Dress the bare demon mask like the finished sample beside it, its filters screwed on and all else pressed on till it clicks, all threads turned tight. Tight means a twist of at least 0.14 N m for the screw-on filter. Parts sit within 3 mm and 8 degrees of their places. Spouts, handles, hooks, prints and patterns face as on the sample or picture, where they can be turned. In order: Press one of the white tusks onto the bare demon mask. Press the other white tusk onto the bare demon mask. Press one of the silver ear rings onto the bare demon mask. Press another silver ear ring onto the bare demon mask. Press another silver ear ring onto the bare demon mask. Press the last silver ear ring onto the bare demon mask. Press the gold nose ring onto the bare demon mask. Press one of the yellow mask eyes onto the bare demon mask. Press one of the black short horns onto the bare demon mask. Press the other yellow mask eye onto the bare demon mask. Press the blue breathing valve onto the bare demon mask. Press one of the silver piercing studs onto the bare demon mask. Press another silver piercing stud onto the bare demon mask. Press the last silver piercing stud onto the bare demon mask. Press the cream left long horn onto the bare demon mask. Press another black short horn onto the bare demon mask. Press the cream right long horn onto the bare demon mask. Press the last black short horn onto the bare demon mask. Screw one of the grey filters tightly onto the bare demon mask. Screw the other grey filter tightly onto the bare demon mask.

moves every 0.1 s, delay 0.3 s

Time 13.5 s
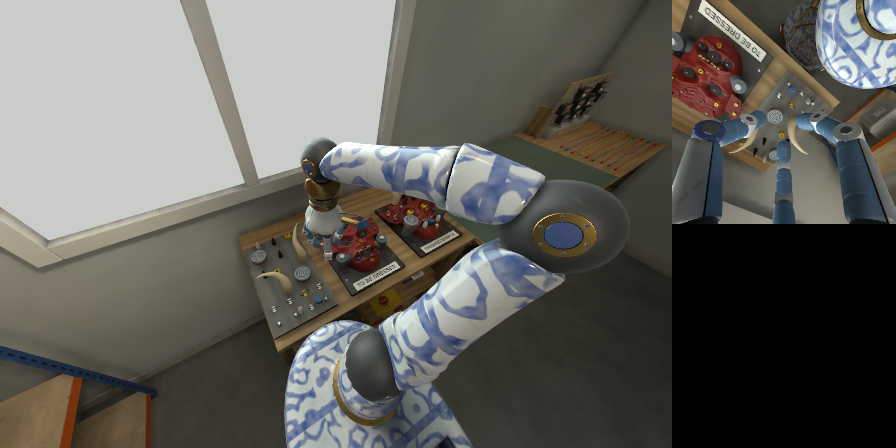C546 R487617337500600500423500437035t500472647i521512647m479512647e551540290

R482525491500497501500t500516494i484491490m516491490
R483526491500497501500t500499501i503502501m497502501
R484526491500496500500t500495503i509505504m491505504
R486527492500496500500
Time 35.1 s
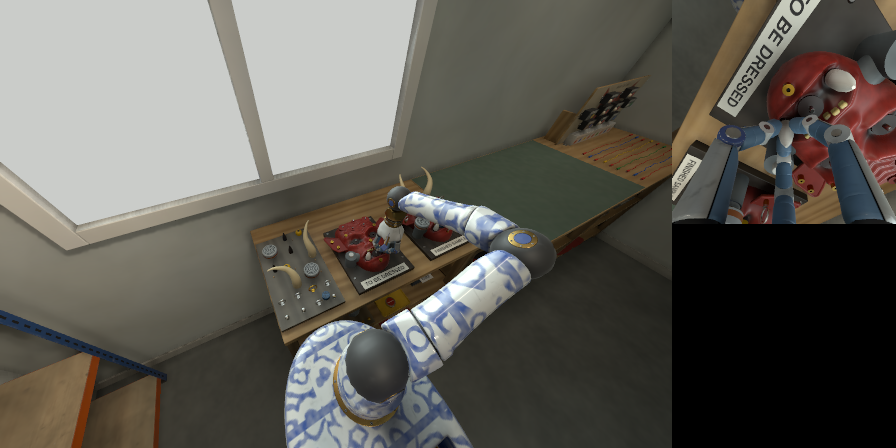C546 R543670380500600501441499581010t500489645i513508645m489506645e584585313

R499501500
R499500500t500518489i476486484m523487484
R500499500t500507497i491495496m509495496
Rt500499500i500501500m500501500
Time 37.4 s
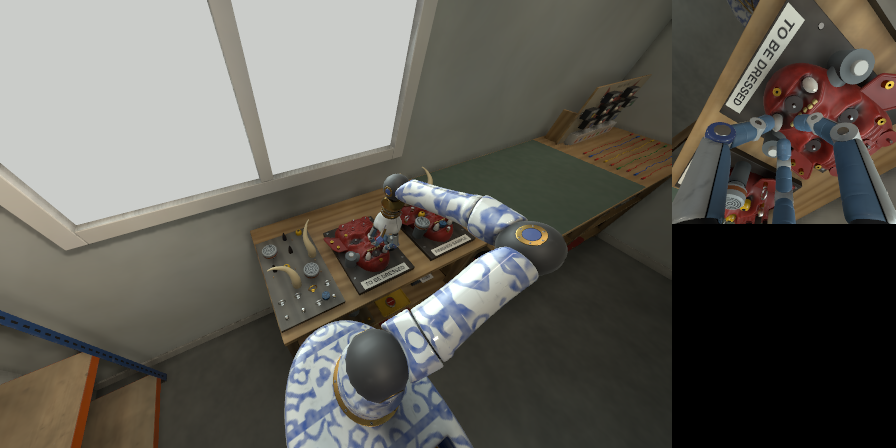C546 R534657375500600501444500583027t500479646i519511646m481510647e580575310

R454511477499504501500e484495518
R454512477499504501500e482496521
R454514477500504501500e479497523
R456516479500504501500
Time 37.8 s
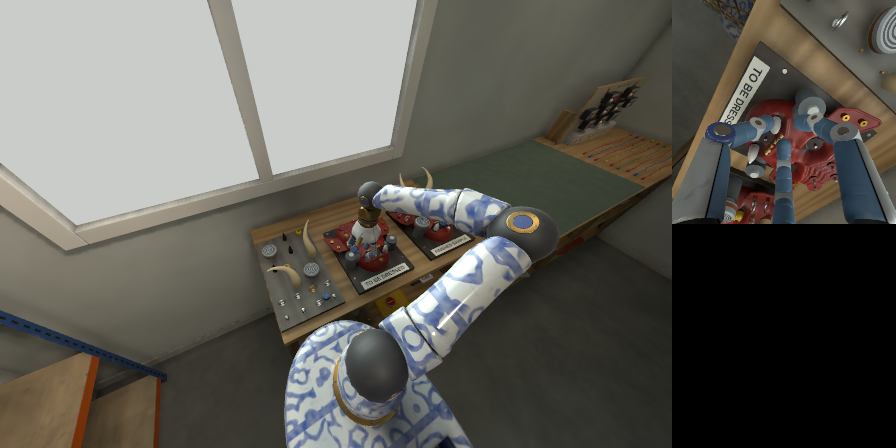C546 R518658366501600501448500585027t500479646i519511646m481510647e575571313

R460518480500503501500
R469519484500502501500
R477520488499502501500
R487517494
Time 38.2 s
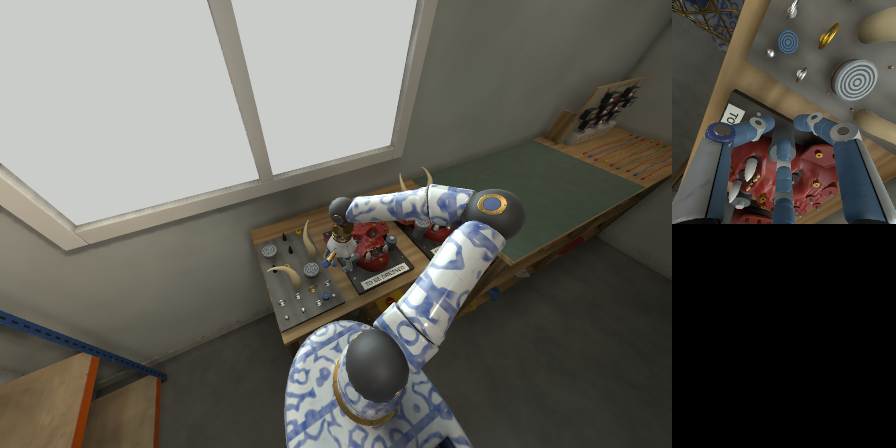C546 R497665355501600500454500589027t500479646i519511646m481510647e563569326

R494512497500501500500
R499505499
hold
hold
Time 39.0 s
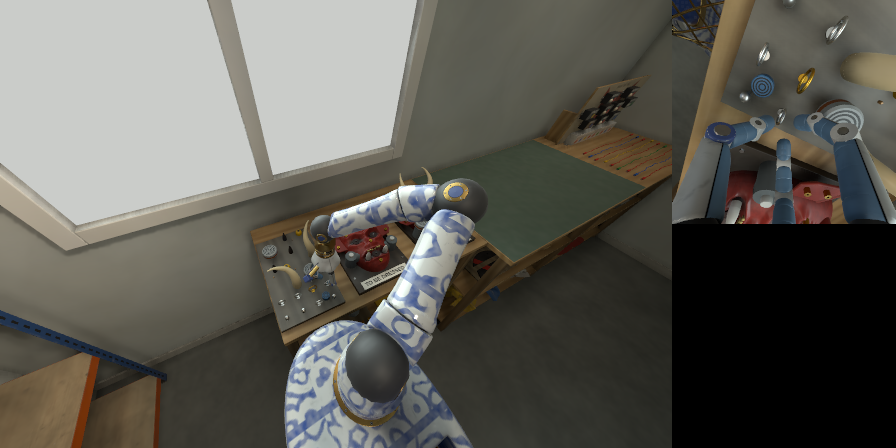C546 R488674351500600500456500590027t500479646i519511646m481510647e557571332

R500514500
R500513500t500502500i498499500m502499500
R500510500t500504500i496498500m504498500e501508505
R500506501m504498500
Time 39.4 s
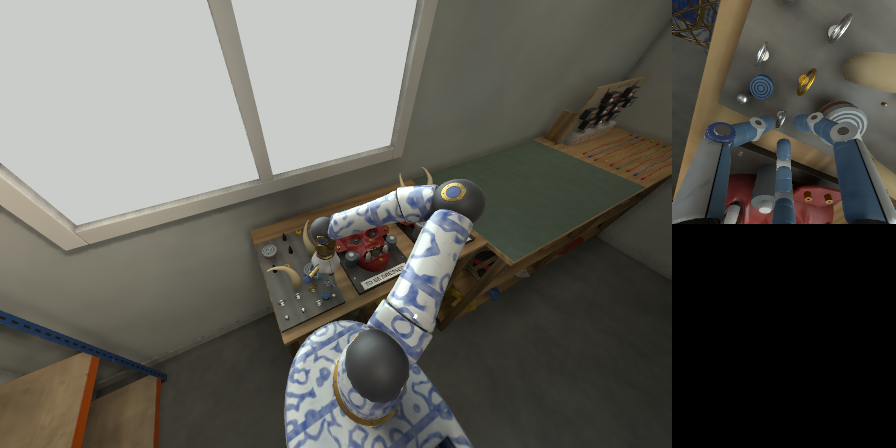C546 R488676351500600500456500590027t500479646i519511646m481510647e556572333

Rt500504500i496498500m504498500
Rt500504500i496498500m505498500
Rt500504500i496498500m504498500
Rt500504500i496498500m505497500
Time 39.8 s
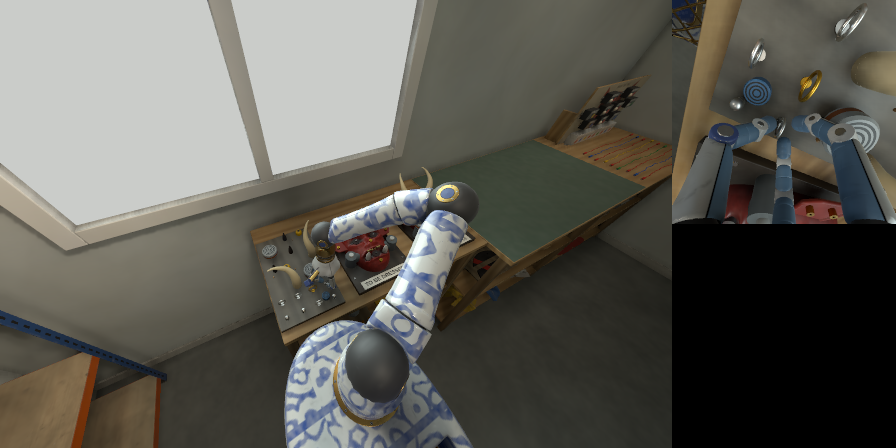C546 R488681351500600500456500590020t500483646i516509646m485509647e556576336

Rt500504500i496498500m505497500
Rt500504500i496498500m505497500
Rt500504500i496497500m505497499
Rt500504500i496497500m505497499
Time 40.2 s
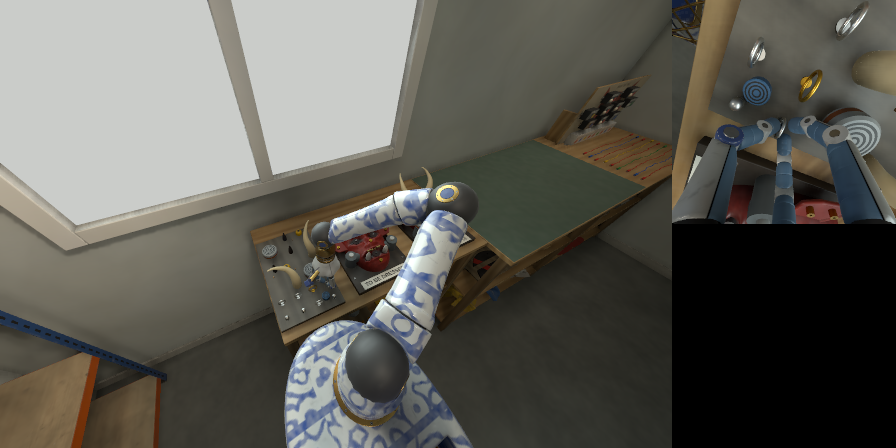C546 R488681351500600500456500590011t500487646i512507646m489507647e556576336

Rt500504500i496497500m503498500
Ri497499500m501499500
Rt500504498i494497497m506496497
Rt500507496i491495494m510494494
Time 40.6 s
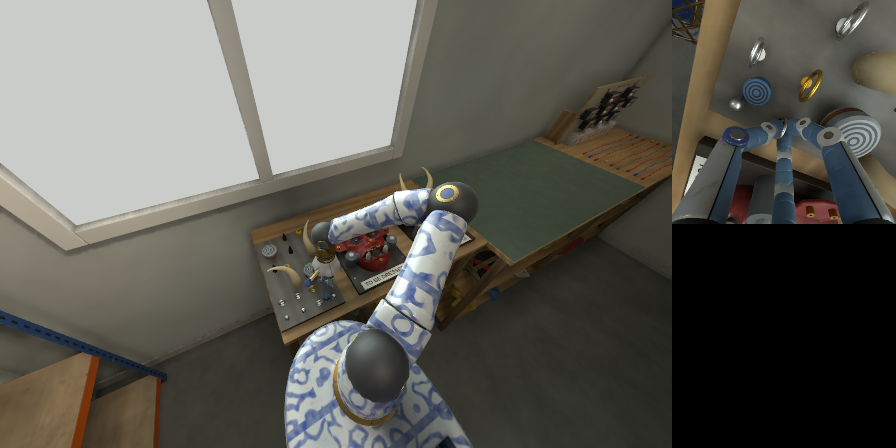C546 R488681351500600500456500590001t500491647i508504647m494504647e556576336

hold
R500494499
R500487500
R501483506
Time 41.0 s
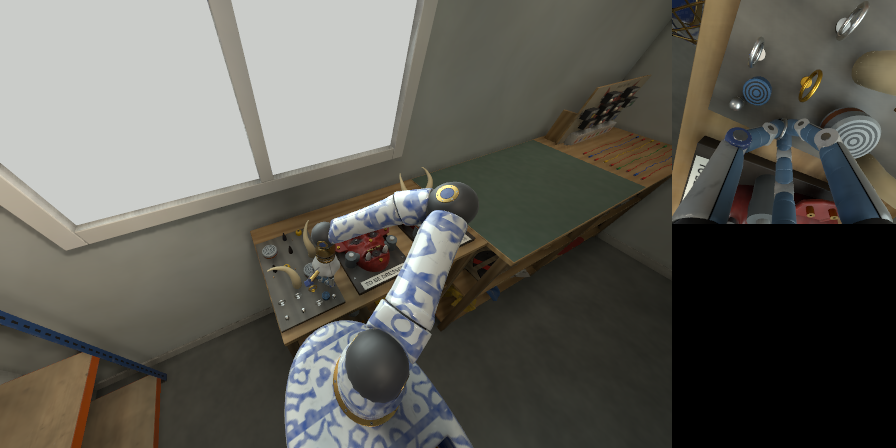C546 R488681351500600500456500590000t500493647i506504647m494503647e556576336

R501483514
R502483527t500504498i494496497m507496496
R503483539i494497498m506496497
R503484546
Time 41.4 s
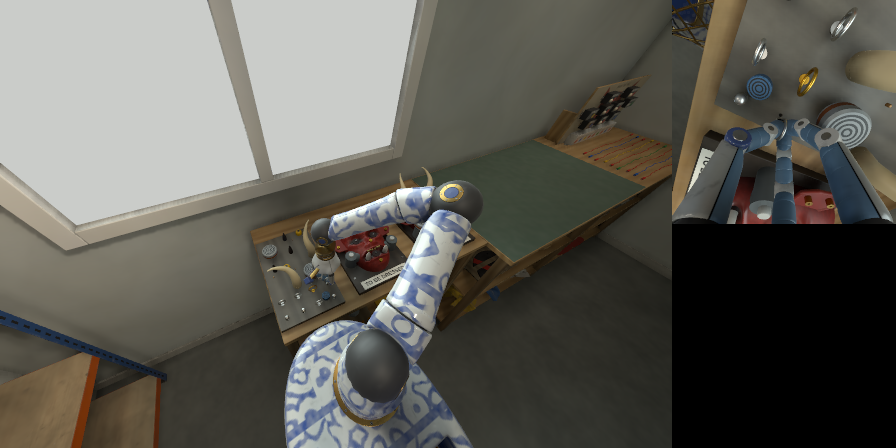C546 R488675353500600500456500590000t500493646i507504647m494503647e557573333

R503486548i494497497
R503489547t500505498i493496496m507496496e494513512
R503490546m508496496
R503493539t500506497i492496495m509495495
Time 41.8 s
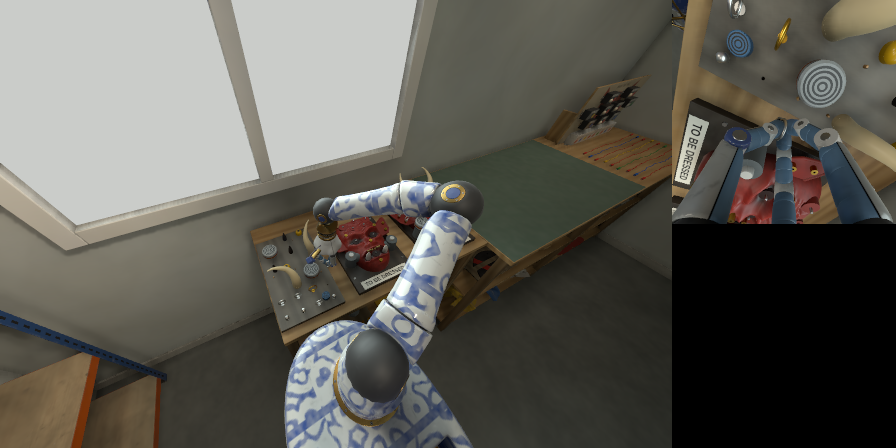C546 R489668369500600499456500590000t500492647i507504648m494503648e556575335

R502497532t500507497i491495495
R502501521
R501503512
R500502505
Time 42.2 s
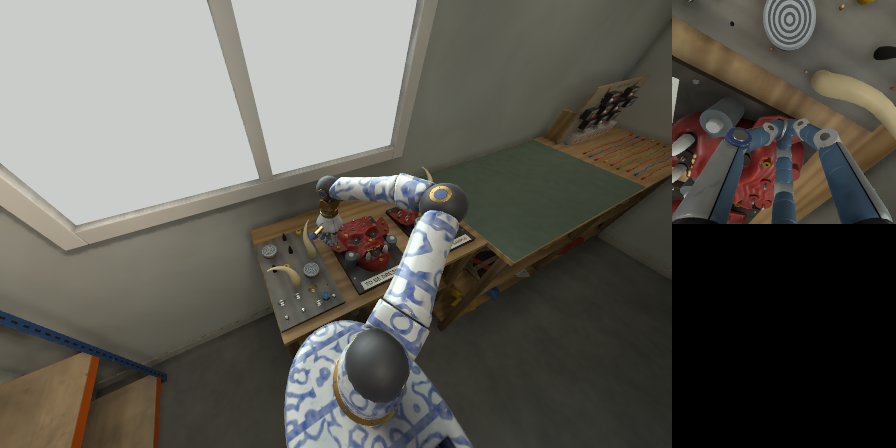C546 R490665386500600499456501590000t500492647i506503647m494503648e553579339

hold
hold
hold
R500503502
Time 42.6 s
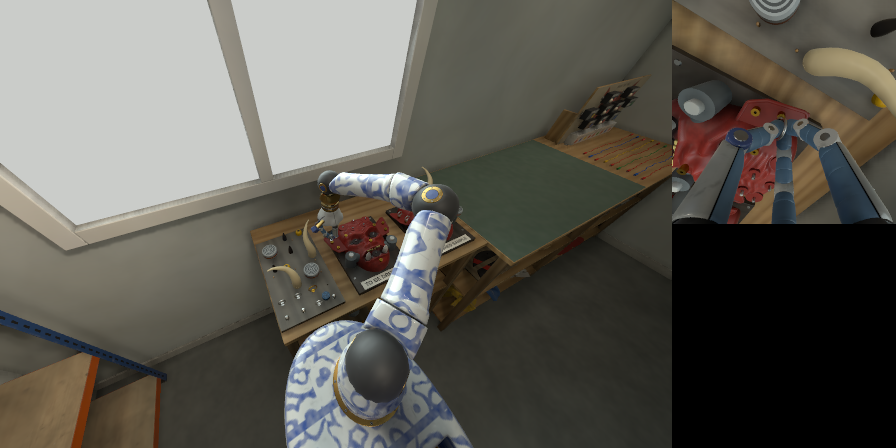C546 R491665392500600500456500590000t500493647i506503647m494503648e551581342

R501505503
R501505503
R501505502
R501505502
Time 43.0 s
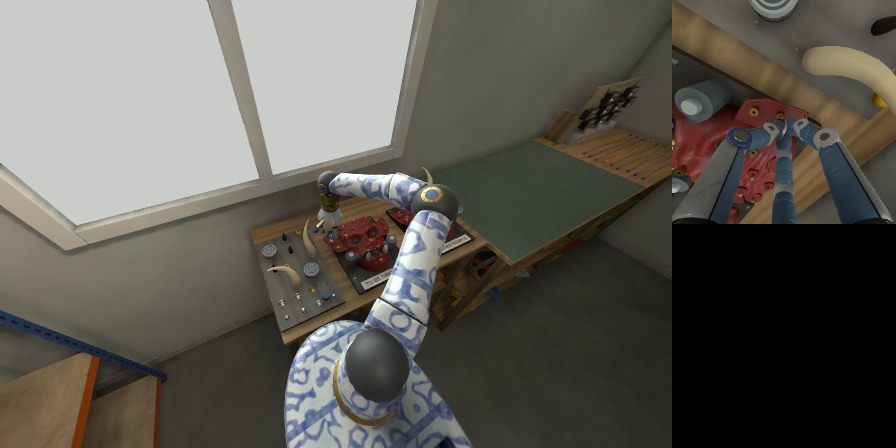C546 R491667393500600500456500590000t500493647i506503647m494503648e551582342

R502505502
R501503501
R500502500500499500500
R499502498
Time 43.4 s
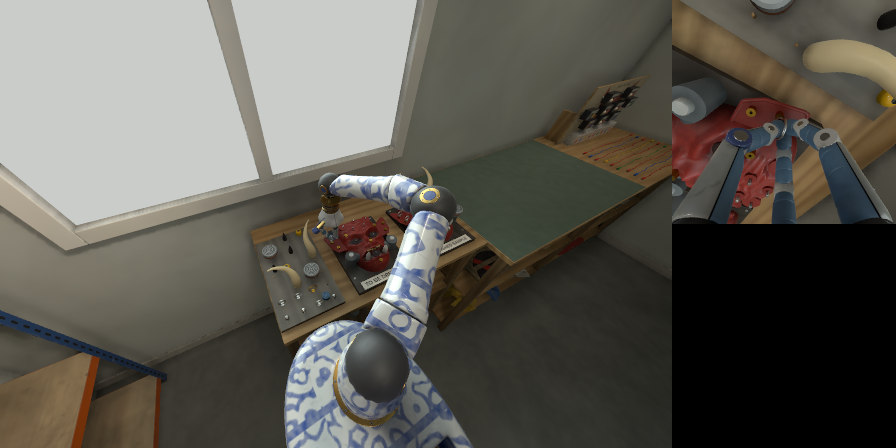C546 R491669394500600500456500590000t500493647i506503647m494503648e551583343

R500501498500499500500m509495495
R500501499m509496495
Rt500505498i493497496m507497496
hold
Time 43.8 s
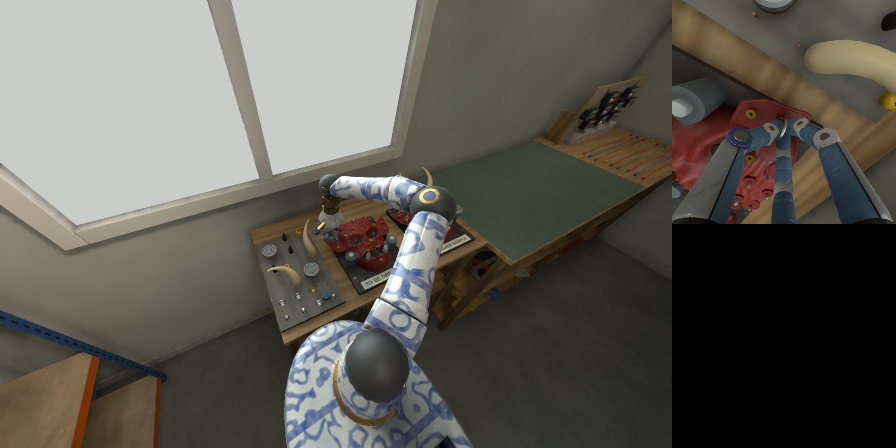C546 R491670393500600500455500589000t500493647i507503647m495502647e551584343

Ri493496496
Rt500506497i491495495m508496495
R500503500t500509495i487492492m513494492
R500506500t500512493i483490489m516492489
R500508500t500512493i482490488m517491489
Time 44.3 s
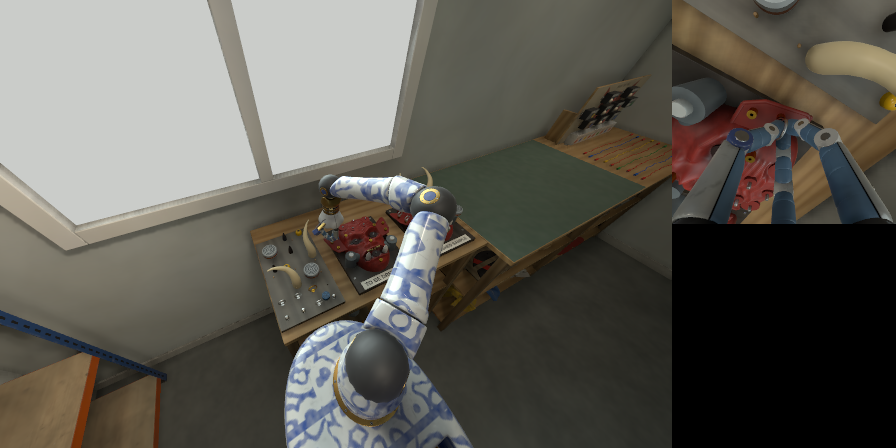C546 R491670393500600500455500589000t500494647i507504648m495502647e551584343

R499510500t500514492i480489486m518490487
R499512501t500515491i479487484m520489485
R499513501i478487484m521488485
R499515501
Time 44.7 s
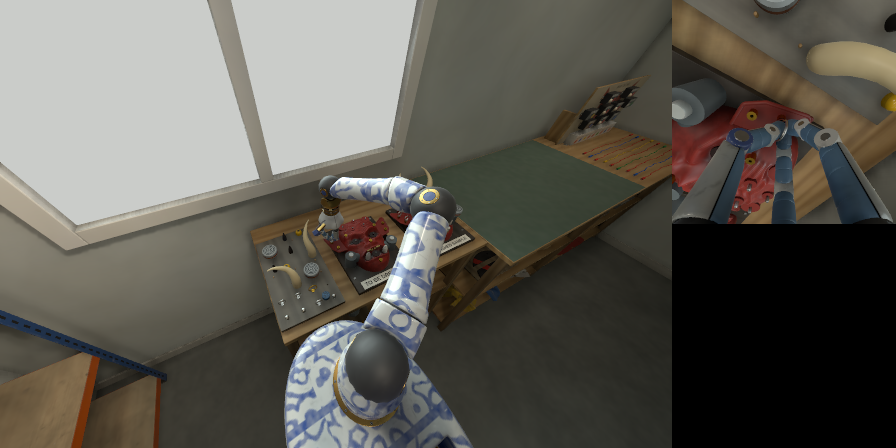C546 R491671393500600500455500589000t500495646i507504647m496502646e551584344

R499516501m520488485
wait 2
R499510502
R499505502
R499502501
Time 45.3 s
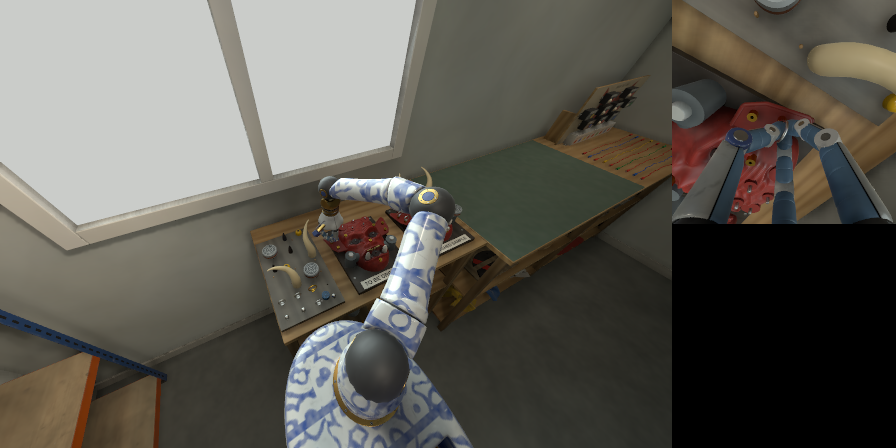C546 R491671394501600500455500589000t500495645i507504647m497502646e550584344

R500500501
R500500501t500508494i485492489m512493490
Rt500496499i499500496m498502497
Rt500487500i509506499m488508500
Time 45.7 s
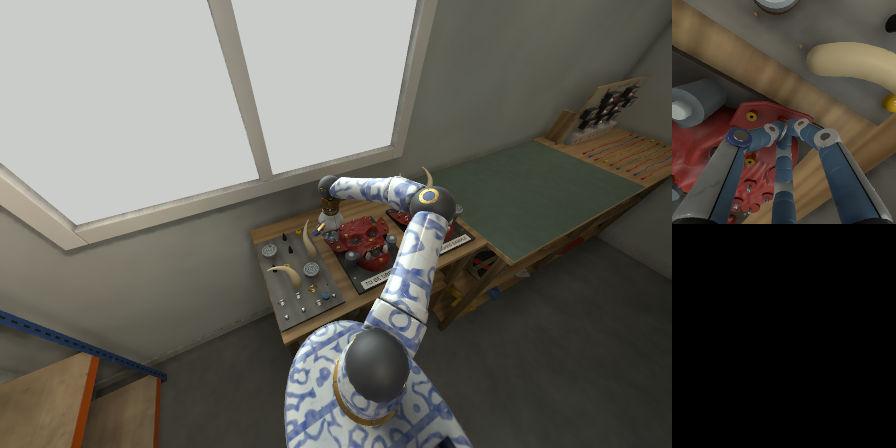C546 R491670393501600500455500589000t500494646i507504647m496502646e551584343

R500499500t500486501i510506500m487509501
Rt500490502
hold
hold
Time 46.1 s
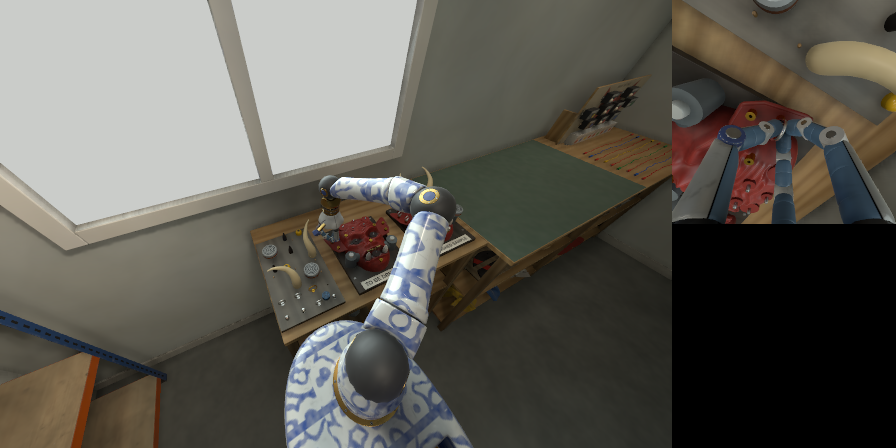C546 R491670393500600500455500589014t500484646i512507646m488507646e551584343

Rm499500500
hold
R500497500
R500490500
R499482499t500499499i502501500m499501500
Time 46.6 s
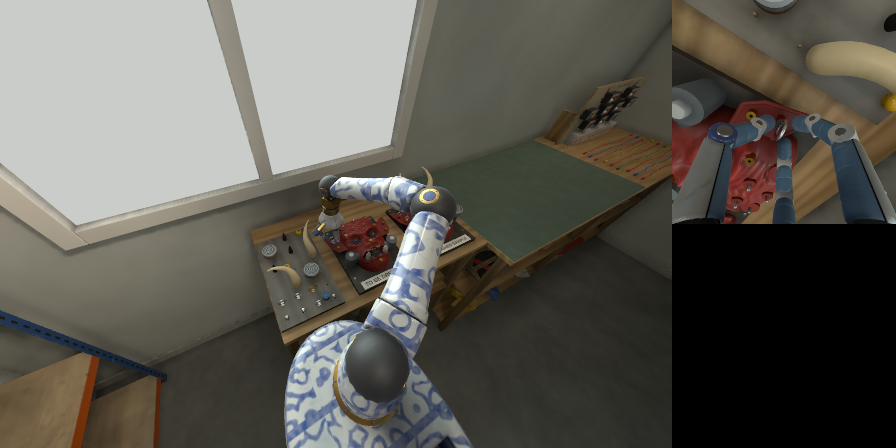C546 R491670393500600500455500589024t500479647i517510646m483510646e551584343

R497480493
R493483486t500499500
R485486473
R478488460e500484491
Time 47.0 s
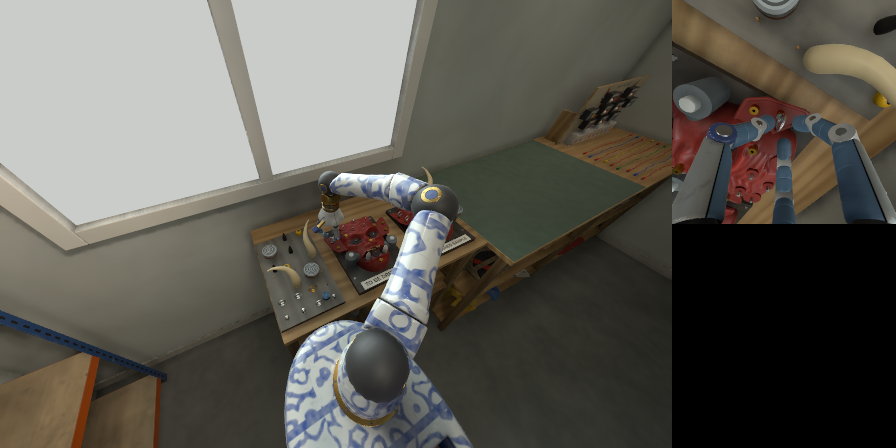C546 R491665393500600500455500589025t500479647i518510646m482510646e551582342

R475490452
R474493450
R472495450499501501500
R472496449
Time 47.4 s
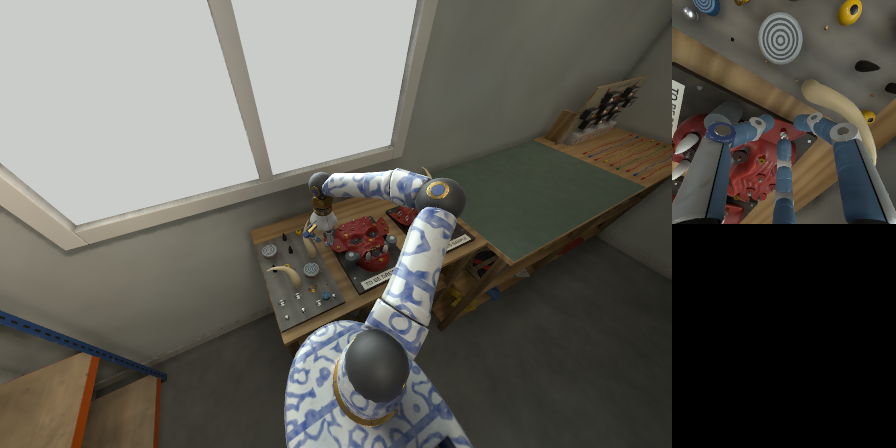C546 R483659377500600501455500589027t500478647i519511646m482511646e550573338

R473499449e485487498
R473504450e481490501
R475513455499501500500e478495506
R479521462e476500509
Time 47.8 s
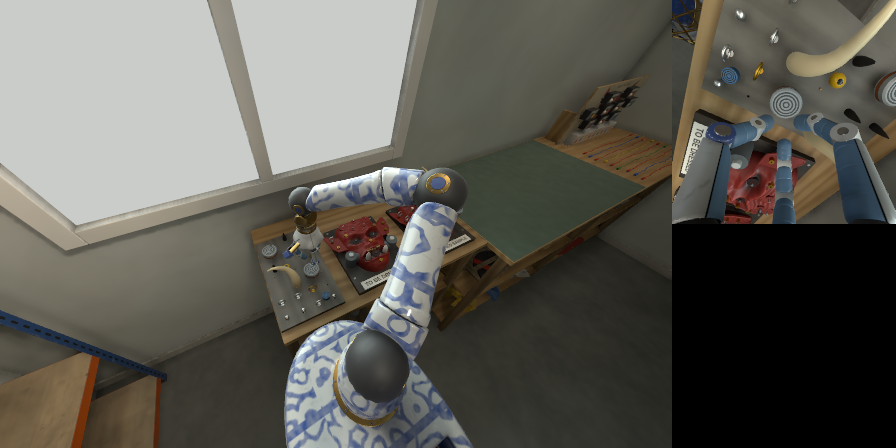C546 R472658355500600501456500590027t500478647i519511646m482511646e545566335

R486528475e480507513
R493531488
R498526496
R500516499500500501500
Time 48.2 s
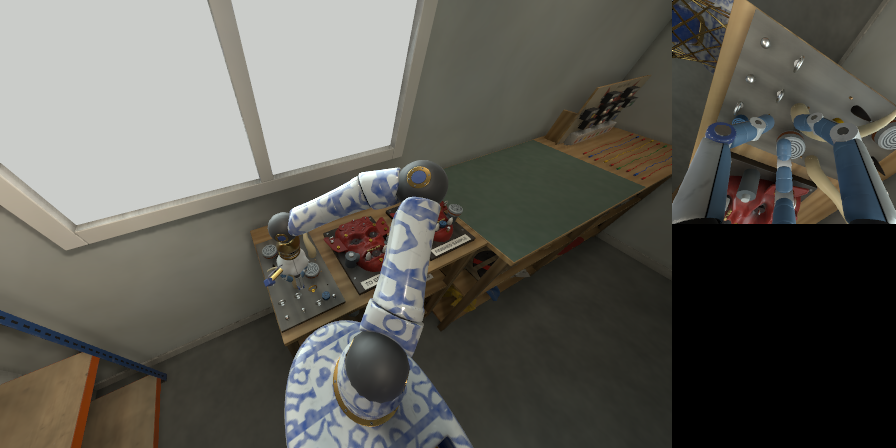C546 R464664341501600500457500590027t500478647i519511646m482511646e537564337

R500507499
hold
R500500500
hold
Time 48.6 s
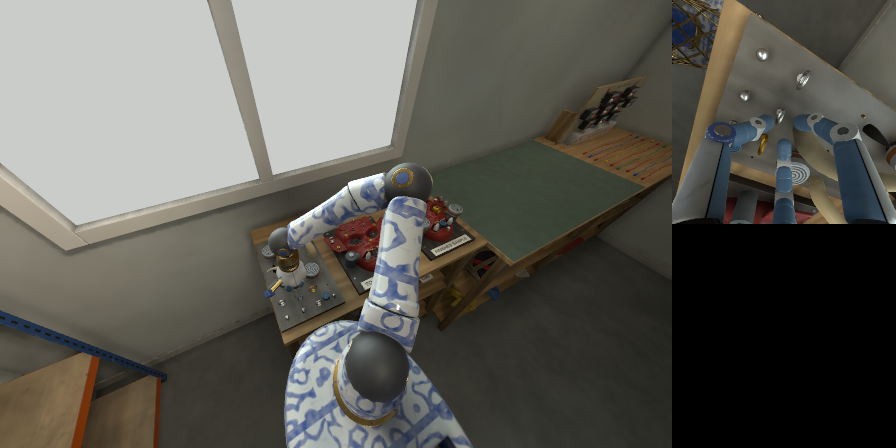C546 R463673338500600500457500590027t500478647i519511646m482511646e533568341

R500501500
R501506501
R501511501
R501513500
R500513500t500503500i498499500m502499500
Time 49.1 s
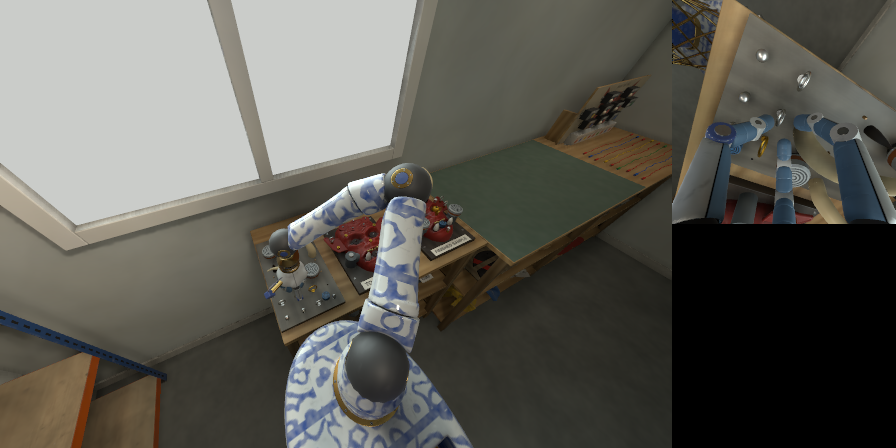C546 R463675339500600500457500590027t500478647i519511646m482511646e532569342

R500510500t500505500i496498500m504498500
R500506500t500506500
Rt500505500i496498500m504497500
R500501500t500505500i496498500m504497500
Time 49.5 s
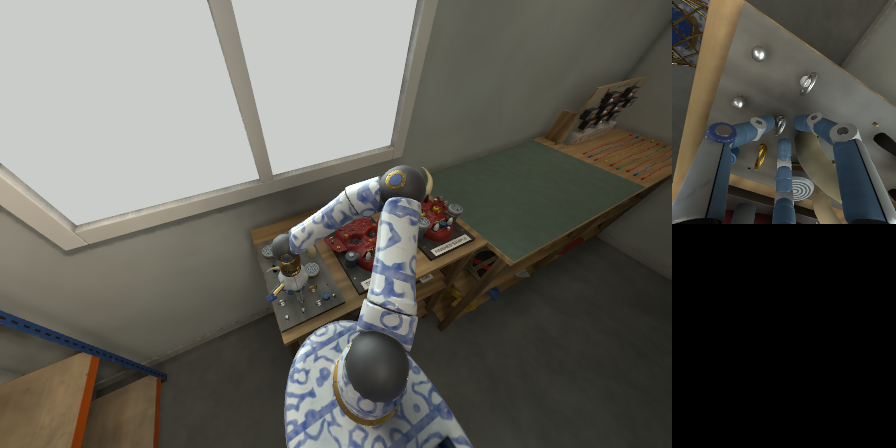C546 R463680339500600500457500590023t500481647i517510646m483510646e531572344

Rt500505500i496498500m504497500
Rt500505500i496497500m504498500
Rt500506500i496497500m504498500
Rt500506500i496497500m504498500
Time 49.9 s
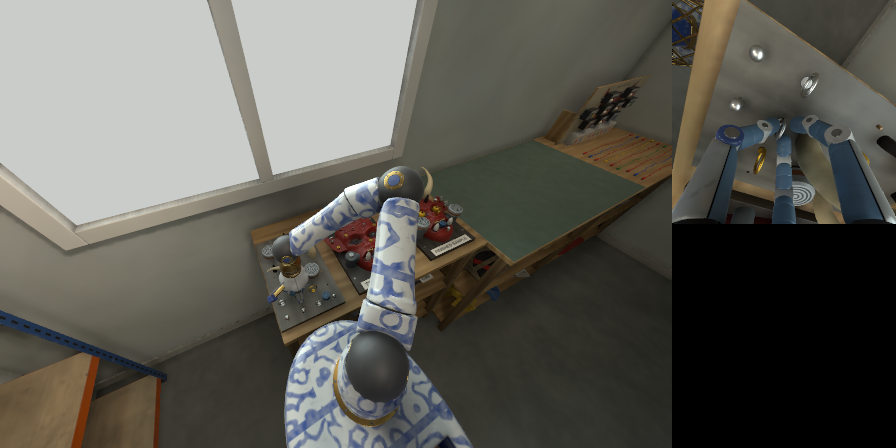C546 R463681339500600500457500590012t500487647i513508647m488507647e530572344

Rt500505500i495497500m505497500
Ri495498500m505497500
Ri495497499
Rt500505497i495497497m504497497
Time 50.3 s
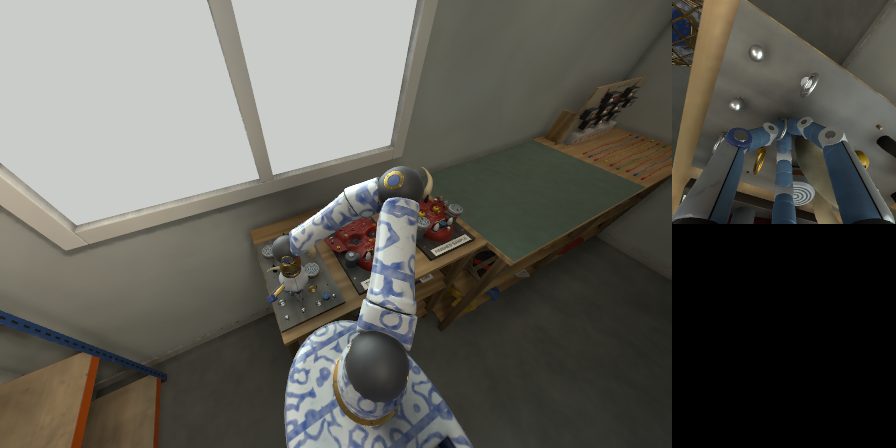C546 R463681339500600500457500590002t500493647i509505647m492505647e530572344

Rm504497496
Rt500507497i494496496m505496496
R500498500
R500491500
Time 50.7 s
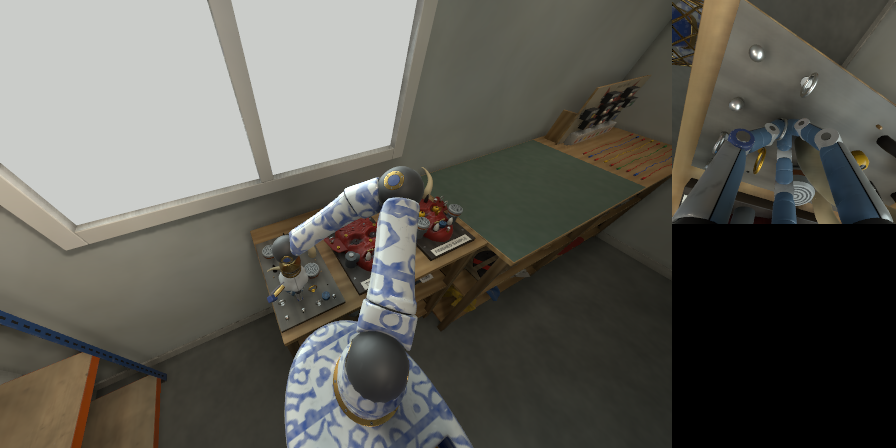C546 R463681339500600500457500590000t500494647i507504647m493504647e530572344

R501483501m506496497
R505473505
R510466512
R518468524t500507497i493495496m507495496
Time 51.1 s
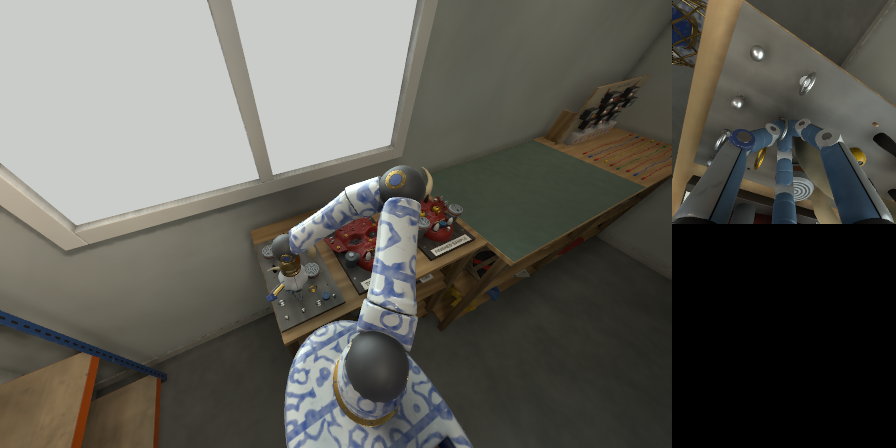C546 R463677339500600500457500590000t500495647i507505647m493505647e532570343

R526475535e531499487
R531484542t500508496i492495495m508494495e531506491
R533492544i492494495e526509494
R533497545e522511496
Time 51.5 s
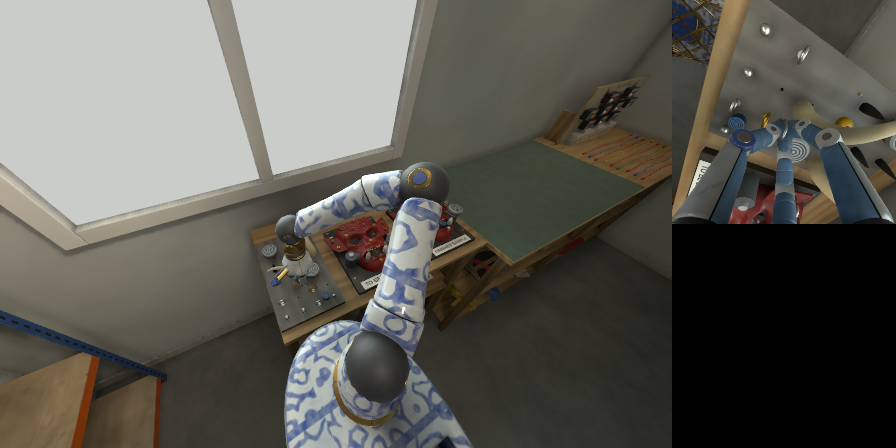C546 R470665348500600500457500590000t500495648i507505647m494505647e543566336

R533499545501499499500e518513498
R533501544
R532503542
R527504536
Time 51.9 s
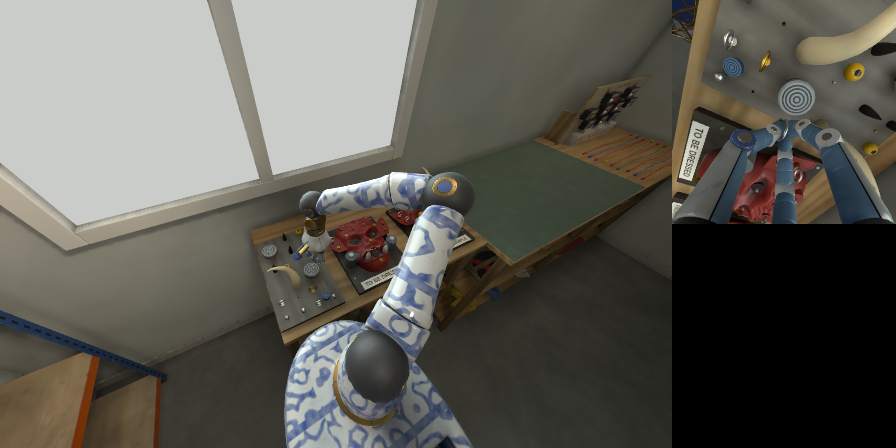C546 R482662365499600499456500590000t500495647i507505647m494505647e551569335

R522505529
R514507519
R507507511
R503504505
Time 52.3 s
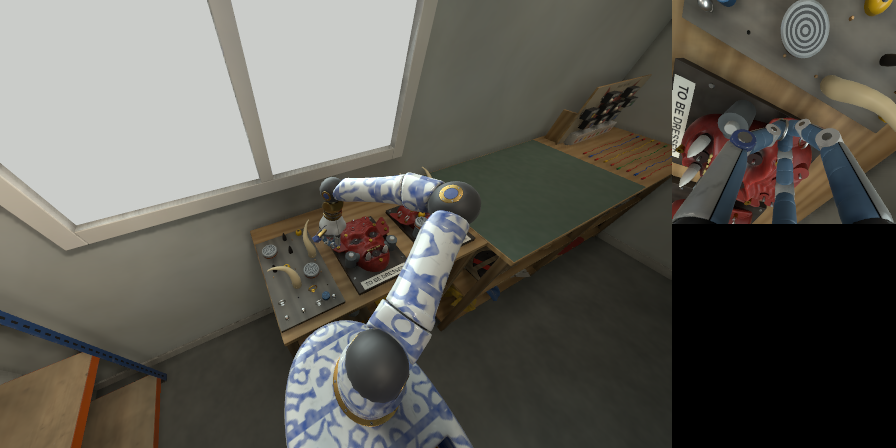C546 R494663381500600500456500590000t500495647i507505647m494505647e556575335

hold
R500500500
hold
hold
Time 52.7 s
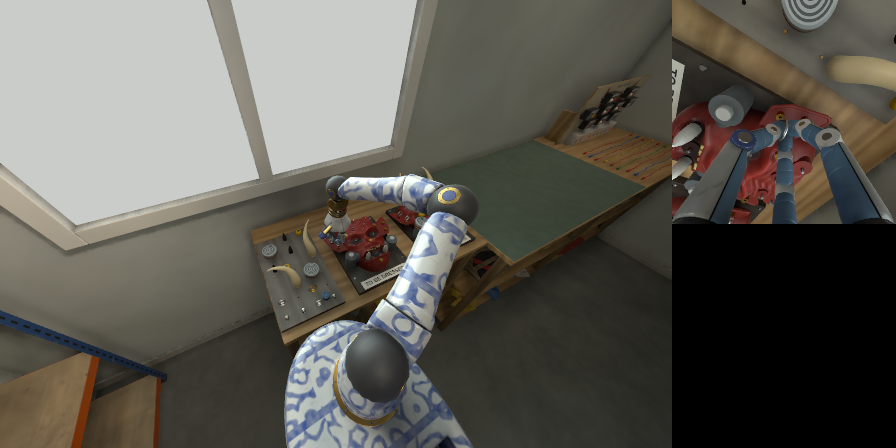C546 R497666385500600500456500590000t500495647i507505647m494505647e557578336

R501502500
R501504500
R501505501
R502505502
R502505502
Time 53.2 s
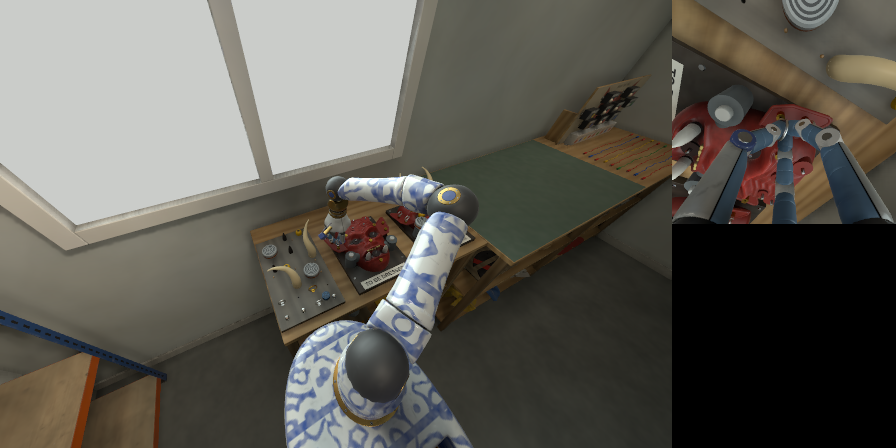C546 R497667386500600500456500590000t500495647i507505647m494505647e557578336

R502505501
R501504501
R500503500
hold
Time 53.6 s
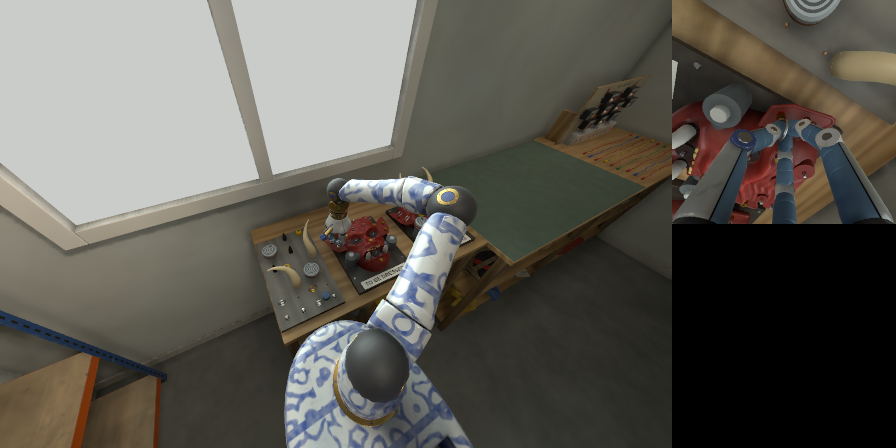C546 R498669386500600500456500590000t500495647i507505647m494505647e557579337

R499501500
hold
hold
R499504500t500509495i490494494m509494495
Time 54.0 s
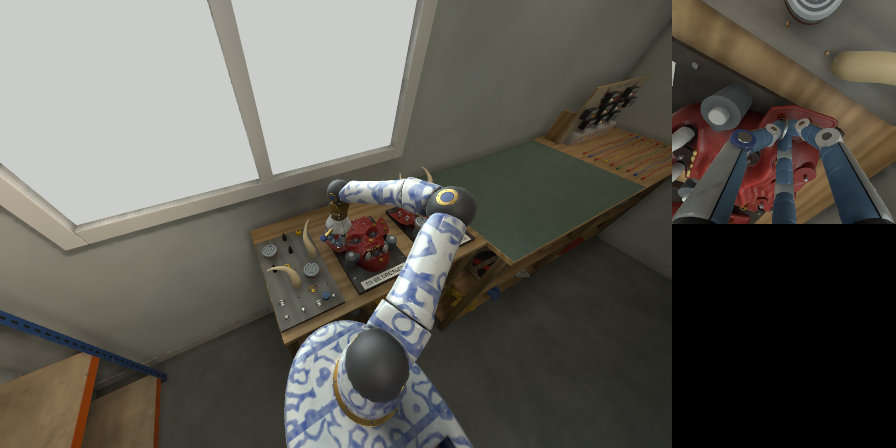C546 R498669386500600500456500590000t500495647i507504647m495504646e557579337

R499508500t500514492i484490489m515491490
R499510501t500518490i479487485m519489486
R499512502t500517490
R499514502
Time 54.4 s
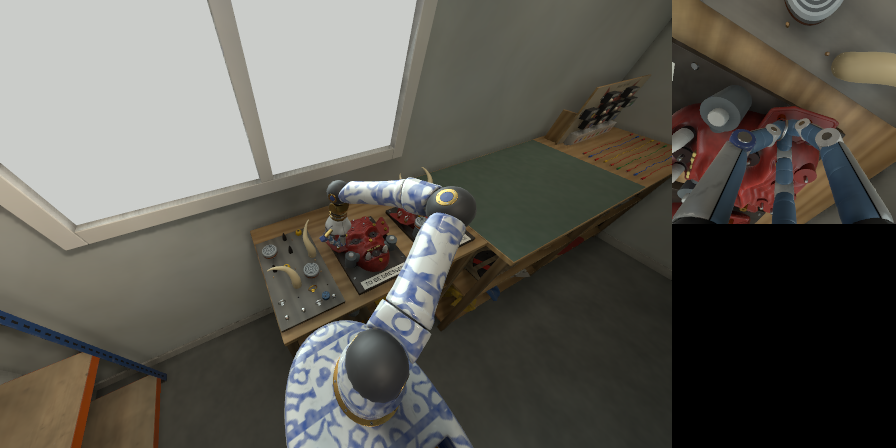C546 R498670386500600501456500590000t500496647i507505647m496504646e557580338

R498515502
R498515503m518487486
hold
hold
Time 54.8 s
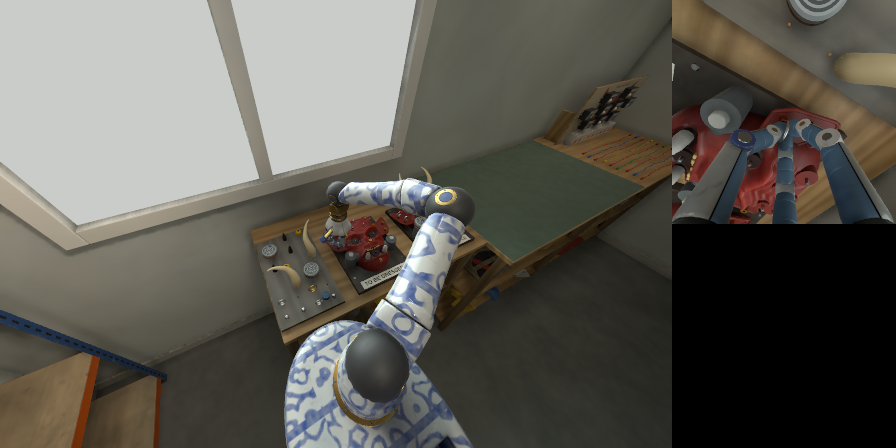C546 R498671386500600501456500590000t500497646i507506647m496505646e557580339

R498509503
R498505503
R498502503
R498500503m518488486
R498500502t500509494i486491490m511492491
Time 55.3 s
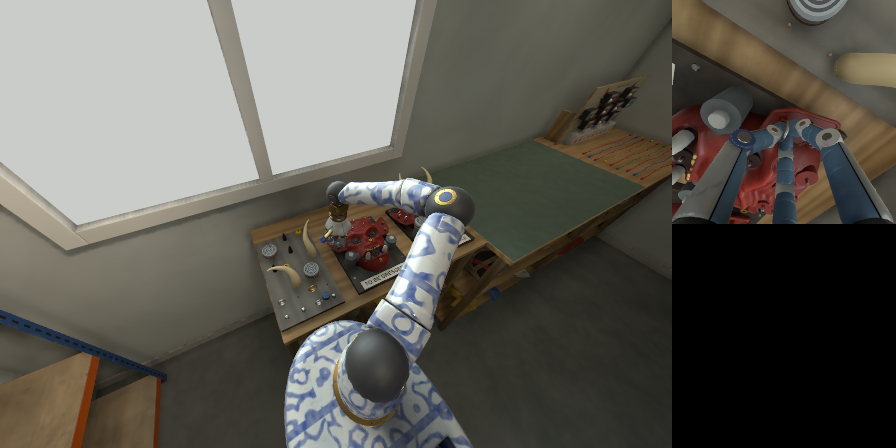C546 R498670386501600500456500590000t500497646i507505647m496504646e557580338

R498500502t500495498i499499496m497500497
Rt500486500i509505499m488506500
Rt500486500i510506500m487507501
Rt500490501
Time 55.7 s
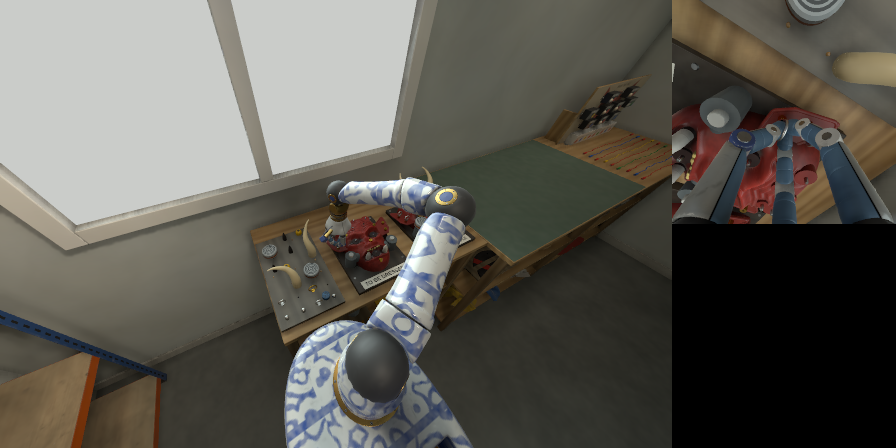C546 R498670386500600500456500590000t500494646i507504646m495503645e557579337

hold
Rm498501501
hold
R500499500
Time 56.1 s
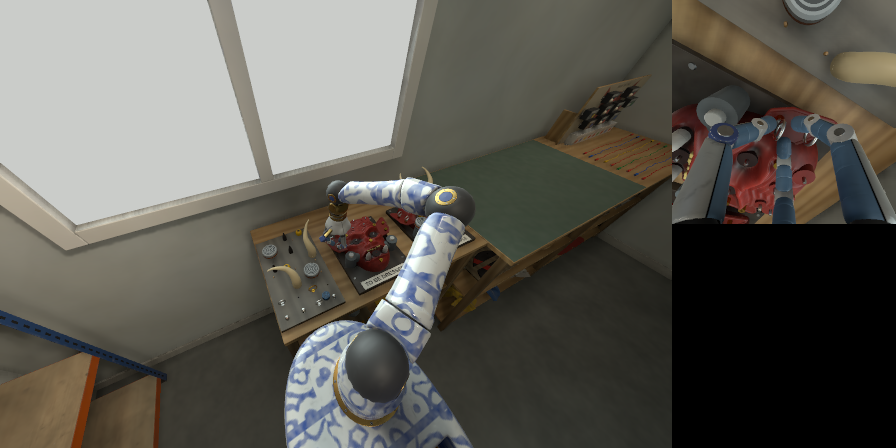C546 R498670386500600500456500590023t500481646i517510646m483510646e557580337

R500497500
R500490500
R500483499t500498500i501501500m499501500
R499481493499503500500
R496485484499507500500e502489492
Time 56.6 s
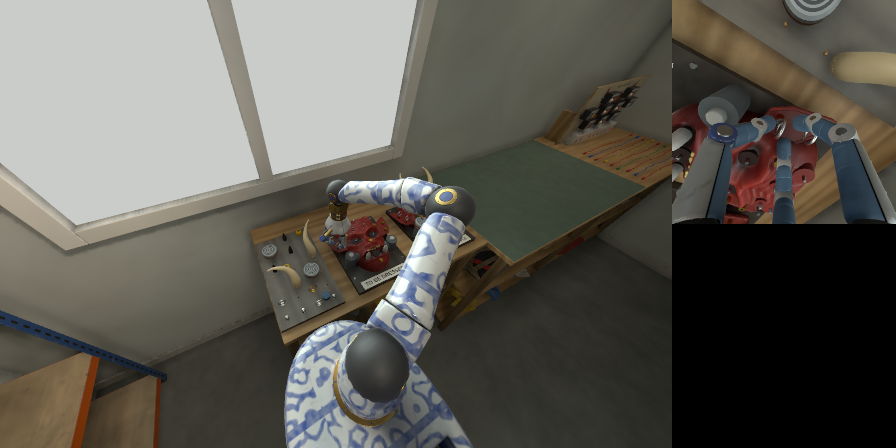C546 R498668386500600501456499590024t500480647i517510646m482510647e557579337

R491492470500514500500e502484488
R488497457500521500500e500478484
R486501448500526500500e496474483
R485504445499530500500
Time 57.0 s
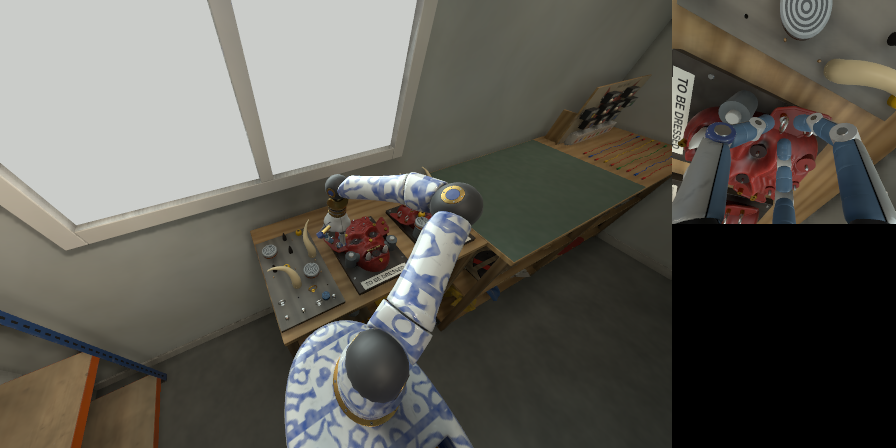C546 R496663381500600500462500593027t500479647i518511647m482511647e557575334

R484505444499532501500
R484506444499532501500
R484508444499531501500
R485511448499529501500
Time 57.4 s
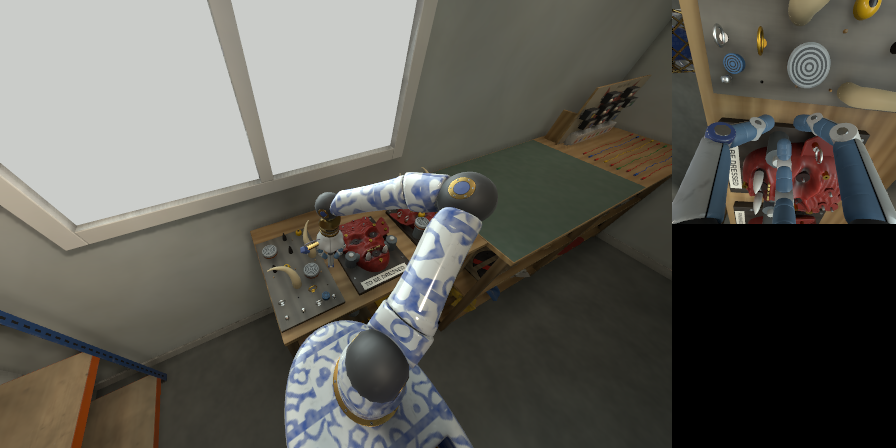C546 R490664357500600501507499600027t500478647i518511647m481511647e554561326

R488515456499524501500
R491518466499518501500
R494516479499511501500
R497512490499506501500
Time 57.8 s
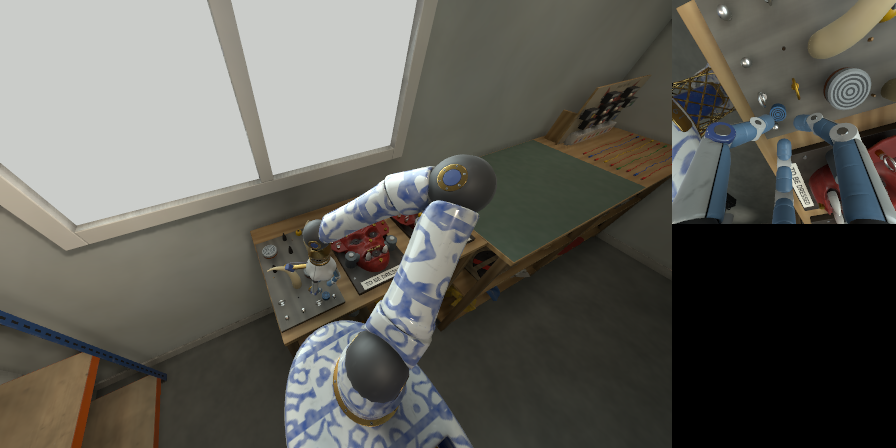C546 R485667338501600501543499590027t500478647i518511647m481511647e546553321

R499507497
hold
R500500500500500500500
hold
